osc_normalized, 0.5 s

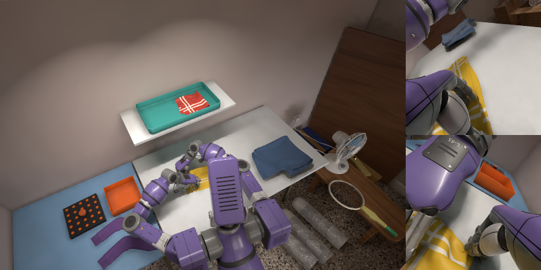R 616 68 17, -6 0 -100, -3 100 0, 0, tips 13 45 125, 22 48 125, 3 49 126, -12 47 122. L 506 53 17, 1 -3 -100, -9 100 -3, 62, tips 15 -8 125, 21 -85 125, 4 -85 125, -12 -86 122. Base. Camera -250 219 1329, 64 -21 -74, -35 -94 -3

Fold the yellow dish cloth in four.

[0.005, 0.023, 0.066, 0.000, 0.000, 0.000, -0.68, -0.005, -0.388, 0.008, 0.002, 0.313, 0.021, -0.003, 0.283, 0.010, 0.004, 0.254, 0.003, 0.000, 0.000, 0.000, 0.000, 0.000, 0.000, -0.29, 0.000, 0.003, -0.007, 0.000, 0.000, 0.000, 0.000, 0.000, 0.000, 0.000, 0.000, 0.000, 0.000, 0.000, 0.000]
